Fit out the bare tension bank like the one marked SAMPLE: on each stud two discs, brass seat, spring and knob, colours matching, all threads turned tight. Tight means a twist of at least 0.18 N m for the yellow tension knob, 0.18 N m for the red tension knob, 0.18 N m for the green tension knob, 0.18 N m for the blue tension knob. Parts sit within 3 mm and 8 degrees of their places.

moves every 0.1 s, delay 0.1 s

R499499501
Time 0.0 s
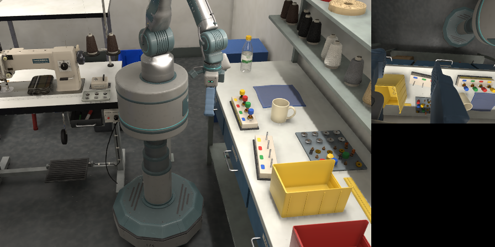C534 R531696559500600500512500599090e492570621

R499500501
R499504501e500505499
R499509501e500511500
R499514501e500517500
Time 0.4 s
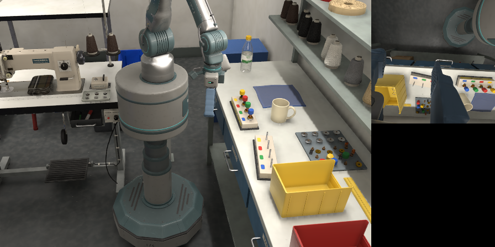C534 R531698559500600500512500599090e492572620

R499518501e500520500
R499523501e501522498
R499526501e502523496
R499523501e502522498
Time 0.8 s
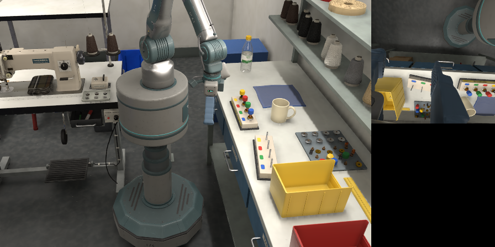C534 R531708559500600500512500599090e492581620

R499520502e501521500
R499519502e500521500
R500520501e501522499
R500520501e500522499
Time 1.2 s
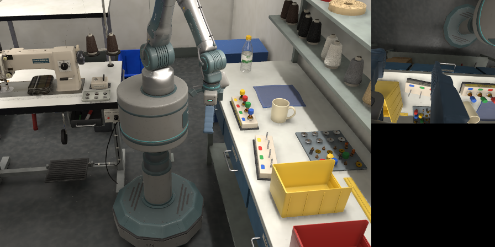C534 R531717559500600500512500599090e492590620

R499520501e500522500
R499521501e500522500
R499521501e501522499
R499520501e500521499
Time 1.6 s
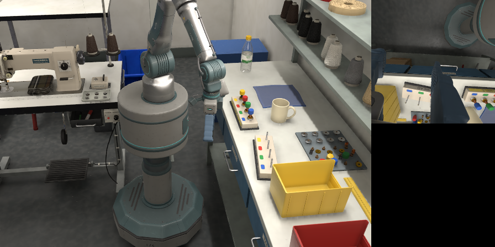C534 R531727559500600500512500599090e492600620

R499519501e500521500
R499520501e500522500
R499520501e500522500
R499519501e500522500
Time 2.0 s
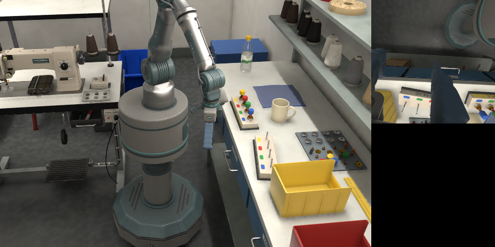C534 R531736559500600500512500599090e492609620

R499519501e500522500
R500521501e501522499
R500521501e501522499
R499520501e500522500
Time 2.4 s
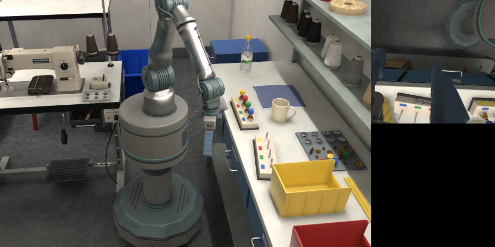C534 R531745559500600500512500599090e492618620

R499517501e499521501
R499514501e498520503
R500508501e499514502
R499503501
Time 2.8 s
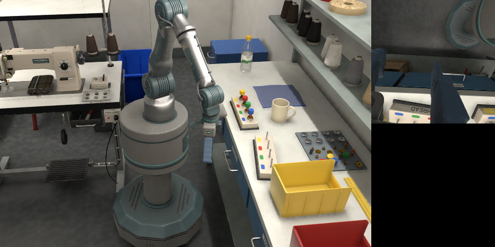C534 R531751559500600500512500599090e492626621

hold
hold
hold
hold
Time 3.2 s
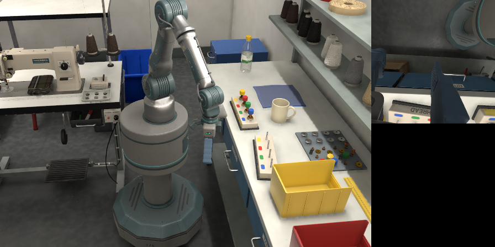C534 R531751559500600500512500599090e492626621

R506497501500502499500
R514494502500505498500
R524491503500508497500
R532489503501510495500
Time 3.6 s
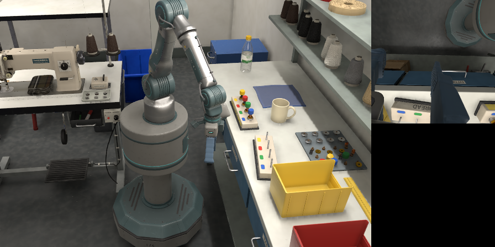C534 R536749560503600500518499598090e493626621

R545485503501514493500
R555482504500518492500
R562480505500520491500
R565481505500521490488
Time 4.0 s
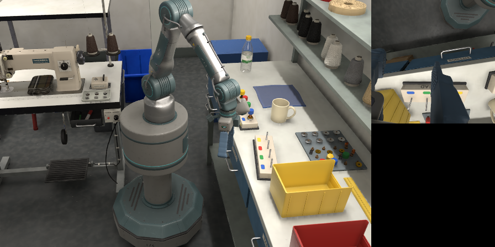C534 R558743561513599499541495591090e498627622

R566483505499522490500
R566485505498522490470
R567488505498522489500
R567492504498523489481
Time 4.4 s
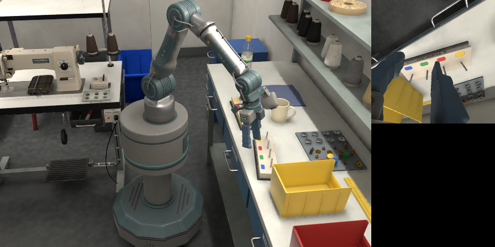C534 R586737563524597492567490573060e506629622

R566499505498524489500
R564505506497523488481
R560510506497522488500
R555513507497521489491
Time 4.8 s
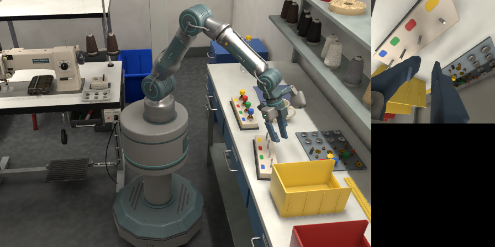C534 R613739565533592479586480548027e519635622

R549515507498520490500
R544515507498519491500
R541514507497518491500
R539512508497516491500
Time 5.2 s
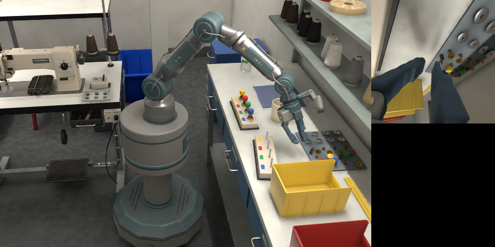C534 R632745568536587468593470523020e532643623

R533508507498514492500
R527505505498512494500
R519502504498509496500
R513501504499506497500
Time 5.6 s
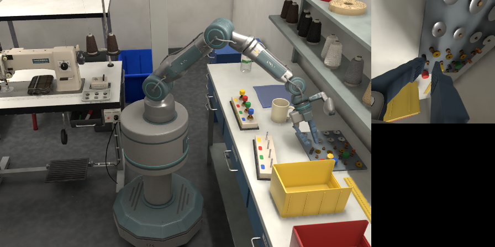C534 R644749571537584459593463507020e541649626

R507500502500504497500
R504499501
hold
R500499501499500500500
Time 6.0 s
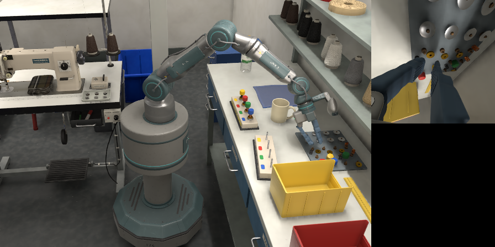C534 R647749571537583458592461504020e543651626

hold
hold
R499499501
hold
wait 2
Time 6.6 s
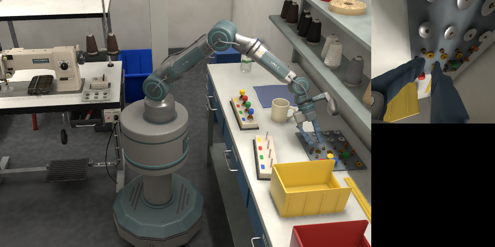C534 R647749571537582457592461504020e543651626

R499498501
R498497501
hold
hold
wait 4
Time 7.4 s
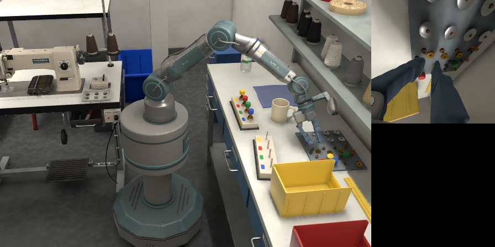C534 R647749571537582457592461504020e543651626

R496500502500503500500
R492503503500506500500
R493508503
R497512501
R499515501
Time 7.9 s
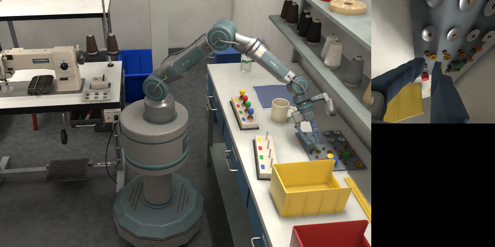C534 R644751572535582455592461499020e544651627

R499515501500500500494
R498510501
R497505501500500500490
R497502501
